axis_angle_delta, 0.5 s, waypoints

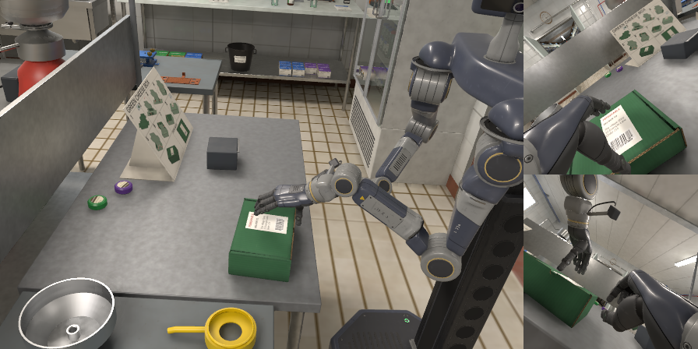R 395 -127 83, 86 19 -47, 46 8 88, 7, tips 15 31 125, 16 61 125, 6 44 75, -10 40 66, -21 40 60. L 506 7 111, 21 -18 -96, -94 23 -25, 96, tips 15 12 123, 21 -106 124, 4 -106 126, -13 -107 122, -28 -105 102. Base. Camera 628 972 840, -6 -85 -53, -100 3 6

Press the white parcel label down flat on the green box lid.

right position: 1.5 6.6 -3.5; rotation: -0.49 0.56 0.67 3.0; gripper: 0.6; thumb: 0.0 0.0 0.0; index: 0.0 0.1 0.0; middle: -0.1 0.0 0.0; ring: 0.0 0.1 0.0; little: 0.0 0.0 0.0
left position: 1.2 -0.3 1.8; rotation: 0.49 0.86 0.11 18.9; thumb: 0.0 0.0 0.0; middle: 0.0 0.0 0.0; ring: 0.0 0.0 0.0; little: 0.0 0.0 0.0
base: 0.0 0.0 0.0
